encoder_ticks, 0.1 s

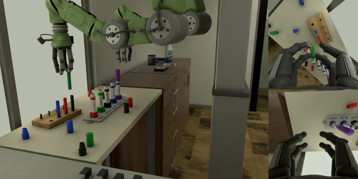R joints 26 -21 86 51 114 155 -2, 441 -371 206, 0 0 -100, 0 100 0, 35, tips 18 -26 147, 18 26 146, -18 26 146, -18 -26 146. L joints -12 -3 75 46 70 -159 -135, 523 102 226, 1 0 -100, 80 -60 1, 31, tips 19 24 147, 18 -23 147, -18 -13 145, -18 14 144. Torso joints 789. Base. Camera -81 947 398, 32 -91 -25, -94 -33 -2
2341,1812,3022,2624,3342,3814,2025,35,18,-26,147,18,26,146,-18,26,146,-18,-26,146,1908,2009,2905,2567,2842,234,513,31,19,24,147,18,-23,147,-18,-13,145,-18,14,144,789,0,0,2048

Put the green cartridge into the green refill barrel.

2341,1813,3021,2625,3343,3814,2026,36,18,-26,147,18,26,147,-18,26,147,-18,-26,147,1823,1945,2997,2536,2858,219,572,31,19,24,147,18,-24,147,-18,-8,143,-18,9,142,789,0,0,2048
